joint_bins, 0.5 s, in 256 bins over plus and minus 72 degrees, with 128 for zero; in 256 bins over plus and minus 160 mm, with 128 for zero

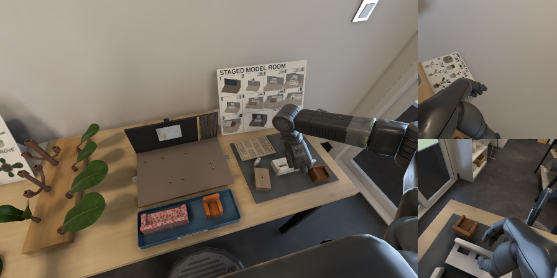R joints 61 61 -86 93 71 -100 -135, 349 -454 71, 24 -42 -88, -97 -1 -26, 27, tips 15 26 124, 23 67 125, 6 68 125, -10 40 66, -21 39 60. L joints -26 12 74 128 103 -51 44, 248 484 378, 81 -57 13, -57 -82 -4, 96, tips 15 12 123, 21 -106 124, 4 -106 125, -13 -107 122, -28 -104 102. Torso joints 371. Base. Head -14 50. Camera 65 -19 664, 62 -16 -77, -25 -97 0

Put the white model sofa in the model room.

123 124 126 122 125 134 128 72 128 128 128 128 128 128 128 128 128 128 128 128 128 128 128 128 128 128 128 128 128 128 255 128 128 128 128 128 128 128 128 128 128 128 128 128 128 128 128 128 128 128 128 128
